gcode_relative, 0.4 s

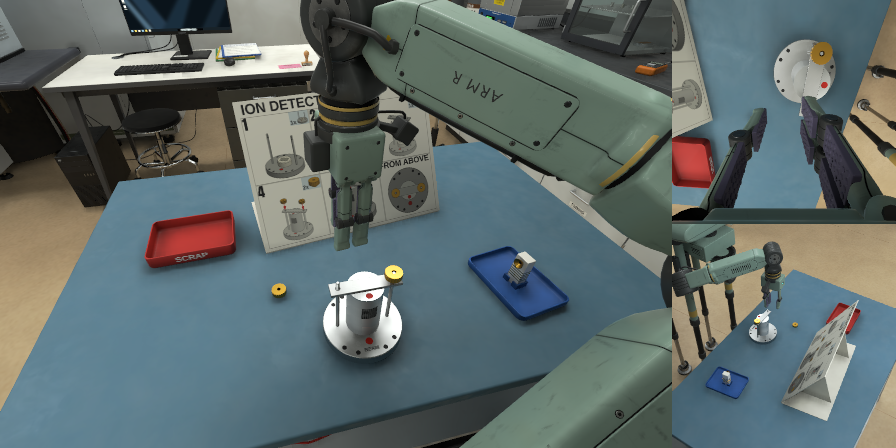R 578 -76 200, 1 1 -100, -98 -20 -1, 36. Base. Head -9 40. Camera 240 -13 489, 76 -11 -64, -15 -99 0

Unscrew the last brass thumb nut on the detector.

G91 G1 X-28.6 Y-59.4 Z-4.5 A0.0 B0.4 C-35.4 S36.4
